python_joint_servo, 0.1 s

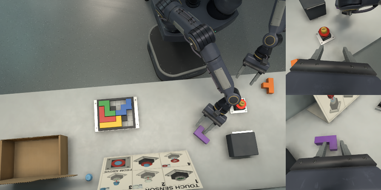R joints -18 62 -10 62 110 -63 107, 692 -226 41, 40 -66 -64, -86 -52 0, 43. L joints -20 26 -9 107 31 19 114, 532 44 109, 47 -49 -73, -73 -69 0, 65. Torso joints 406. Base. Camera 739 -552 1309, -23 7 -97, 30 95 0
right.servo_j([-0.314, 1.086, -0.177, 1.090, 1.922, -1.108, 1.868])
right.gripper.move(0.043)
left.servo_j([-0.353, 0.449, -0.158, 1.871, 0.540, 0.332, 1.995])
left.gripper.move(0.065)
torso.move(0.406)
base.move(0.000, 0.000, 0.000)

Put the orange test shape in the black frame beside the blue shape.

right.servo_j([-0.303, 1.100, -0.180, 1.089, 1.914, -1.091, 1.879])
